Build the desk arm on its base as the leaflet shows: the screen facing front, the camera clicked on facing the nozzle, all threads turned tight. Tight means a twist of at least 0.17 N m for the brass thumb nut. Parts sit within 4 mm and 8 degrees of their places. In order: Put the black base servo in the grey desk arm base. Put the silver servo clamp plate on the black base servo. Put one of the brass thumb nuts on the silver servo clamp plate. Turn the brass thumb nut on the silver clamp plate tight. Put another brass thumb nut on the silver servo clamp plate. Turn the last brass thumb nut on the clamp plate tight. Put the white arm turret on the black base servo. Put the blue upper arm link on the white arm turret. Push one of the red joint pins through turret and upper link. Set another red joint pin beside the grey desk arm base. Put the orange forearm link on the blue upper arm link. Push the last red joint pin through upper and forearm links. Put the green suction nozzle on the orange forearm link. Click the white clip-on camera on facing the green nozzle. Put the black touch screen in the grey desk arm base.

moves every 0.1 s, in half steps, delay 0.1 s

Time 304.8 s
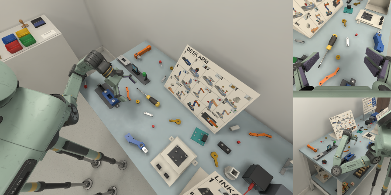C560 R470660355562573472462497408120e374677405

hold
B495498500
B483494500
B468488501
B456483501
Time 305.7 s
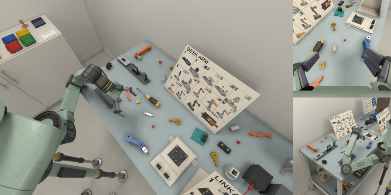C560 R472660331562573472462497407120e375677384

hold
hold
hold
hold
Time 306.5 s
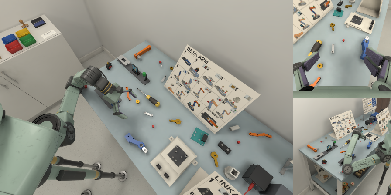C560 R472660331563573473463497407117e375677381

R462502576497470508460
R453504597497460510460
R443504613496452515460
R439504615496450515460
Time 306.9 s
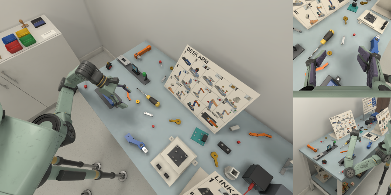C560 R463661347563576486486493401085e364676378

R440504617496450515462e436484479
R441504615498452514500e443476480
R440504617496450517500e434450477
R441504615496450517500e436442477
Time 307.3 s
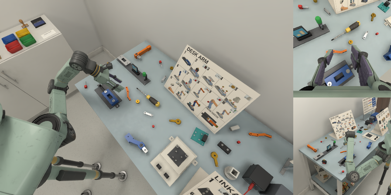C560 R451662371557582504521490403048e351673374

R440504617498450514500e455452480
R440504617498450514500e457450480
R441504615496450515500e463434481
R438502618498450514500
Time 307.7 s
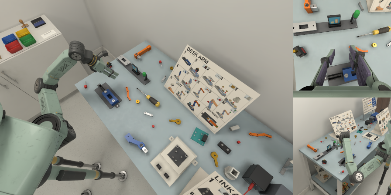C560 R438663395544588519554491417042e340663369

R437504616498450514500
R439506615498450514500
R443508611498452514500
R449512600498456514500
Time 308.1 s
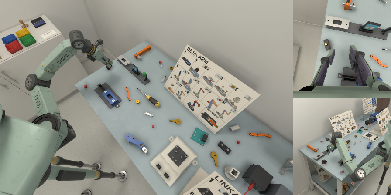C560 R425664418526592528580495441042e337653367

R462526574499468510500
R481532541501482506500
R494524517
R501510504
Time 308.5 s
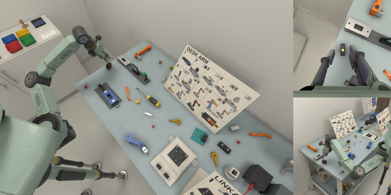C560 R418669431515594531591500458042e339649368

hold
hold
R504518499
R506538497
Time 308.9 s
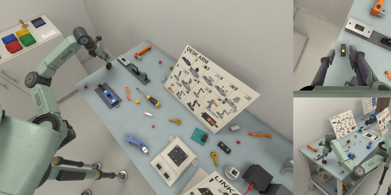C560 R418670431515594531591500458042e339650369

R506552497
R504552499
R505548503e500530502
R503538504
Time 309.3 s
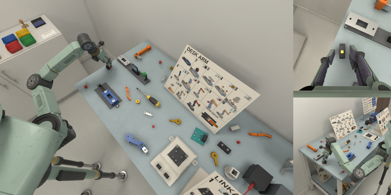C560 R419680431515594531591500458042e338655368

R502524502
hold
hold
hold
R500498500500500500460
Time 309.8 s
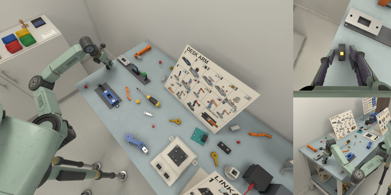C560 R419684432515594531591500458042e338658368

R500498500500500500460
R500500500500500500460
hold
hold
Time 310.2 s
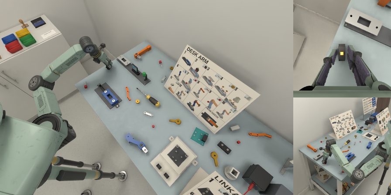C560 R419684432515594531591500458028e338658368

hold
hold
hold
R500488500
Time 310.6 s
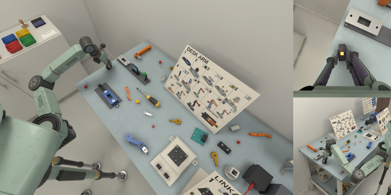C560 R419684432515594531591500458020e338658368

R500468500
R500442498500502500500
R499420494498504502500
R505422477499520504500
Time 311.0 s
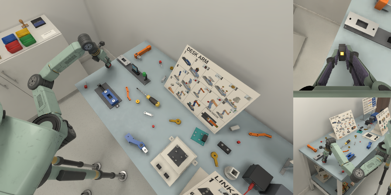C560 R419678431515594531590500457019e339654368

R509446448495544509500e493454491
R512478426493562511500e484462484
R511494418491568511500e481460480
R513500417491570509500e486478486
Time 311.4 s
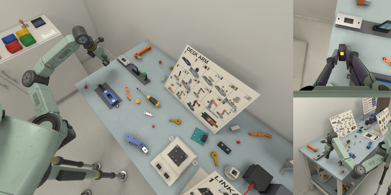C560 R421666422517595525576503435019e338645367

R513500417491572507500e488480488
R512502415491572505500e490484489
R512502415492572503500e491492491
R512502415492572501500e491490491
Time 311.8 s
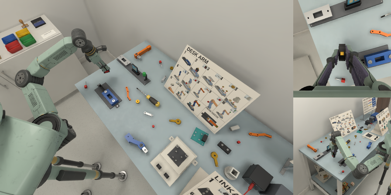C560 R424666405520598510535502407019e335640364

R513502417492572497500e493500495
R513502417493572495500
R513502417493572493500e496520503
R513500417495572491500e498508500
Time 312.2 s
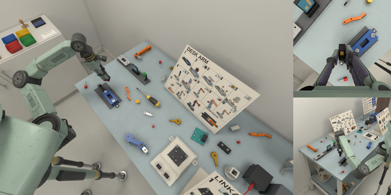C560 R426666388522597495485499401019e334641363

R512500415494572489500e503518506
R511508422494566487500e510536513
R511520432494556489500e510538513
R507530451495542493500e498518502
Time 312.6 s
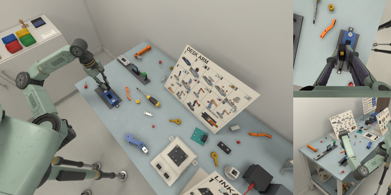C560 R429667372523595481440499420019e334645364

R504538473497522496500e493504495
R501532490498508498500e489508493
R500518498e495506497
R500504500
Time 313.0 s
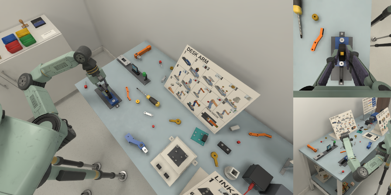C560 R430673365522594475426500433019e334647364

hold
hold
R500502502500502500500
R501506504
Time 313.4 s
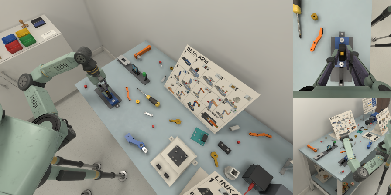C560 R430674365522594474426500433019e333648364

R501510506502502500500
R499510504
R498510500
R500512500
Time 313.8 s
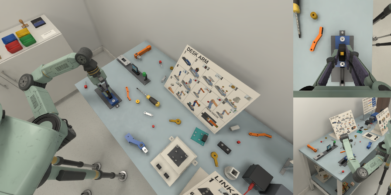C560 R430676366522594475425500434019e333649364

R500512500
R500512500
R500512500
R500512500
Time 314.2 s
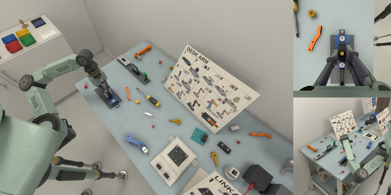C560 R430678366522594475425500434019e333650364

R500512500
R500512500
R500512500
R500510500
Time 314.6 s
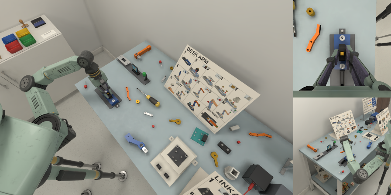C560 R430681366522594475425500434019e333652364

R500512500
R500512500
R500510500
R500500500
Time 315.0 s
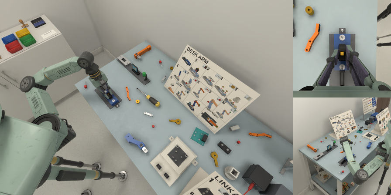C560 R430682366523594475425500434019e332653364

hold
hold
hold
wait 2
R500500502500500500511
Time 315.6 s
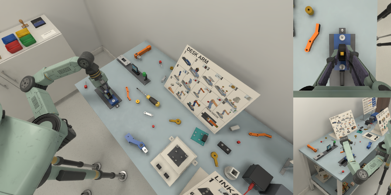C560 R430682366522594475425500434019e332653364

hold
hold
hold
hold
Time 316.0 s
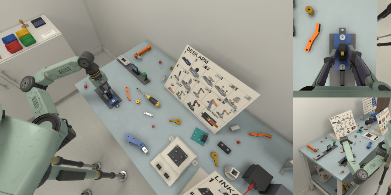C560 R430682366522594475425500434031e332653364

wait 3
R498478502
R497456508500500500536
R501442536502500502500
R510446569505500505500
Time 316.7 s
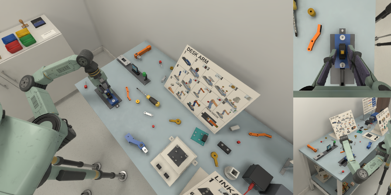C560 R430678367522594475425500434032e333650364

R518466598509500509500e543436520
R524486614512500511500e549432519
R528494625514500510500e560450526
R530498627513500508500e569470531
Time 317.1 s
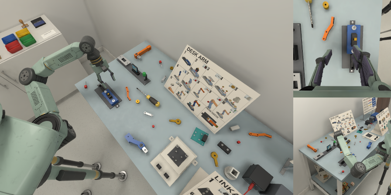C560 R433670384517596480425500434064e341639368

R530498627513498508500
R527498623514498510500
R527498623514500510500
R530498627514500510500
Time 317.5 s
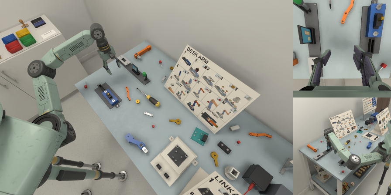C560 R438669410511598487425499434067e356634375

R528498625516498510500
R527502623516498510500
R523520608514500510500
R521538590513500508500
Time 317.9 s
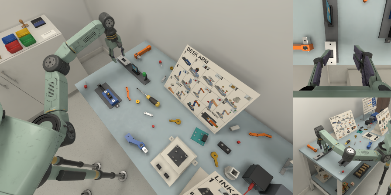C560 R444669435504600494425499434067e377631379

R514550557
R506550527
R501532508
R498514502
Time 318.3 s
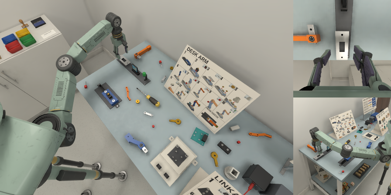C560 R446677448500600499425499434067e389635381

hold
hold
R502514500
R502526498
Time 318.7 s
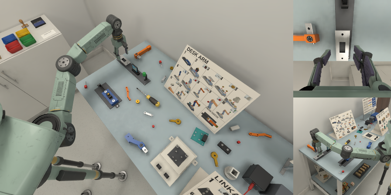C560 R446679448500600500425500434067e388636382

R499536496500500502500
R500536498
R500534500
R500528500
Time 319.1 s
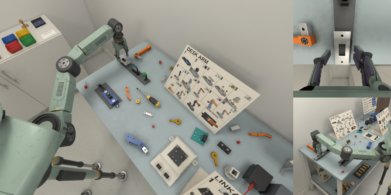C560 R446685447499600500425500434067e386638382

R500516500
hold
hold
hold
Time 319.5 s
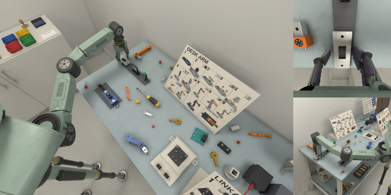C560 R446689448499600500425500434067e385640382

R500500500502502500460
R500500500502502500460
R500500500500500500460
R500500500498500500460
R500500500500500500460
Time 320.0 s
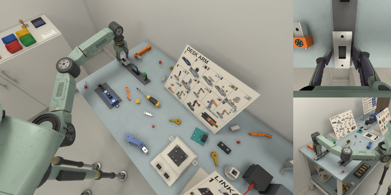C560 R446689448500600501425500434054e385640382

R500500500500500500460
R500500500500500500490
R500500500500500500490
R500488500500500500490
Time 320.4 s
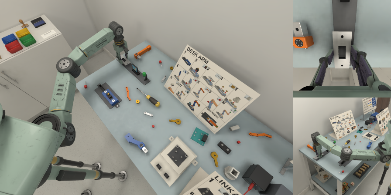C560 R446689448499600500425500434047e385640382

R500468500
R499440496
R499418490500498500500
R493420465
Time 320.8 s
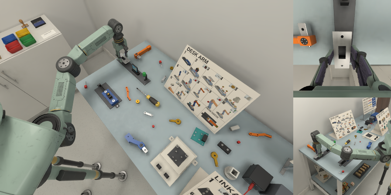C560 R446683447500600500425500434047e386637382

R486448425
R477480396498500500500
R474494383
R475500378
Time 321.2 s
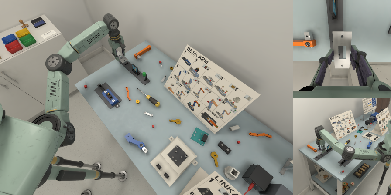C560 R444671435500600502425501434047e375631379

R475500378
R475500380
R475502376
R475502378
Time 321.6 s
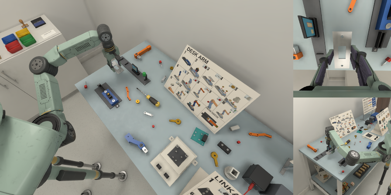C560 R439671410500600501425501434047e358629374

R475500380
R477500378
R477500378
R479506392
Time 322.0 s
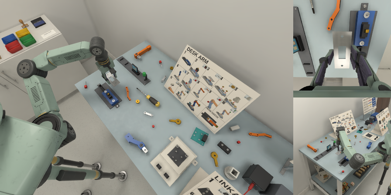C560 R435671385500600501425501434047e348627368

R481518408
R487530435
R493540465
R498534486
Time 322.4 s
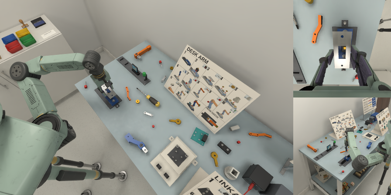C560 R431674366500600501425500434047e342627364

hold
hold
hold
R500504500
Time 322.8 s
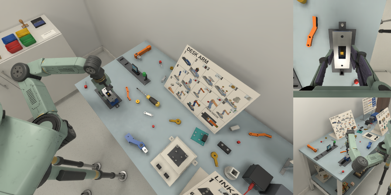C560 R431678365500600500425500434047e342629365

R500508500502502498500
R498510500
R498510500
R500512500
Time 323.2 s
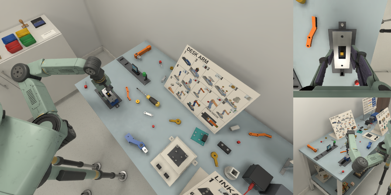C560 R431680365501600501425501434047e341630365

R502512500
R500512500
R500512500
R500512500
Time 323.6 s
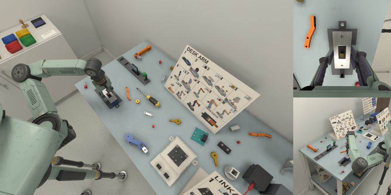C560 R431682365501600501425501434047e341631365

R500512500
R500512500
R500512500
R500500500
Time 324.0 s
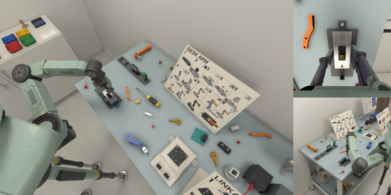C560 R431684365501600501425501434047e341631365

hold
hold
hold
hold
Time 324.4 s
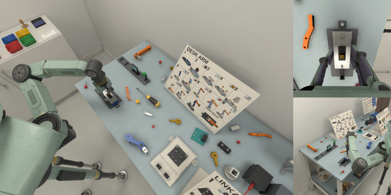C560 R431684365501600501425501434047e341631365

hold
R500502500
R500506500
R500508500
R500512500
R500516500
R500500500
hold
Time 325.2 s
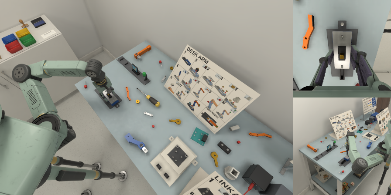C560 R431684365501600501425501434047e341631365

hold
hold
hold
hold
R500500500
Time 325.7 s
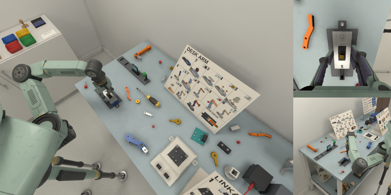C560 R431684365501600501425501434047e341631365

R500504500
R500506500
R500508500
hold
R500506500
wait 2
R500506498
R498506500
hold
R498506502
R500506502
hold
R502506502
hold
R504504499
R502506498
R501506496
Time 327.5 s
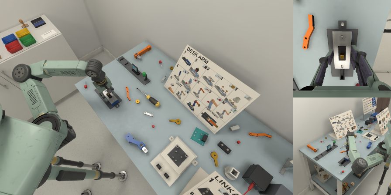C560 R431684365501600501425501434047e341631365

hold
R499504496
R497506494
hold
R495506495
R495506497
